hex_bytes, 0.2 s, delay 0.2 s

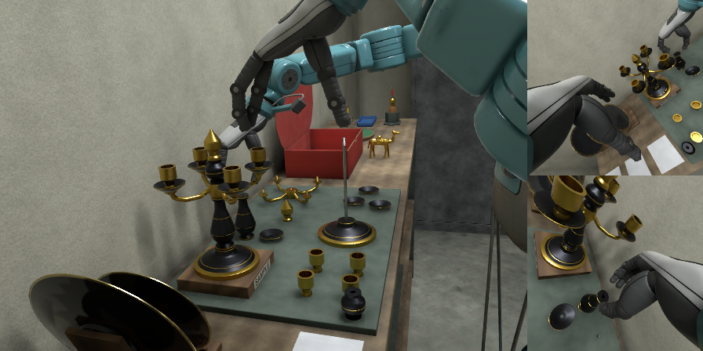R -68 270 847, 0 100 0, -94 0 -34, 41, tips 15 19 124, 21 75 125, 4 75 125. L 28 96 532, 0 100 0, 94 0 -33, 96, tips 15 12 123, 21 -106 124, 4 -106 125. Camera 408, -2 30 95, 100 8 0

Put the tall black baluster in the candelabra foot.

8017FC89B800800800918800800800800800800800800800800800800800800800000800800800800800800800800800
